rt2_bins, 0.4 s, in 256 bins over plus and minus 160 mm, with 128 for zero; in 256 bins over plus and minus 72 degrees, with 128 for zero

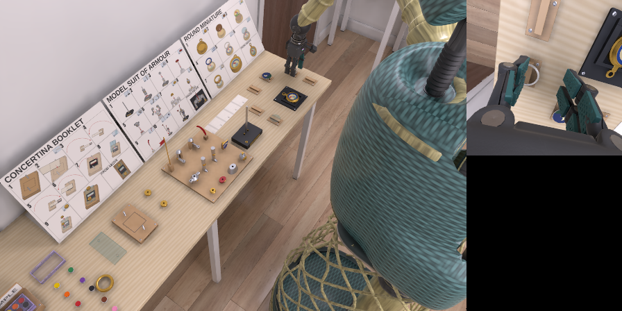R 716 -503 59, 0 1 -100, -12 99 1, 55. Camera -70 739 1324, 41 -44 -80, -73 -68 0

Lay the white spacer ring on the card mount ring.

0 141 110 118 128 128 128 129
